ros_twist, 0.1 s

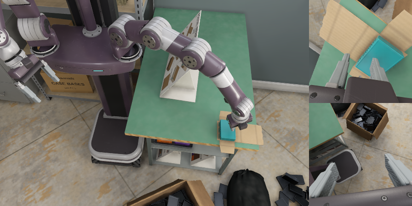R 332 -59 365, 15 41 -90, 95 -33 1, 94. L 252 710 66, -17 20 -96, 32 -91 -25, 44. Base. Camera 814 402 1035, -56 -8 -83, -10 99 -2

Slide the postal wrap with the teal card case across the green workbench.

right_twist: {linear: {x: 0.000, y: 0.000, z: 0.000}, angular: {x: 0.00, y: 0.00, z: 0.00}}
right_gripper: {position: 0.094}
left_twist: {linear: {x: 0.002, y: 0.110, z: -0.019}, angular: {x: 0.38, y: -0.55, z: 0.81}}
left_gripper: {position: 0.044}
cmd_vel: {linear: {x: 0.000, y: 0.000}, angular: {z: 0.00}}
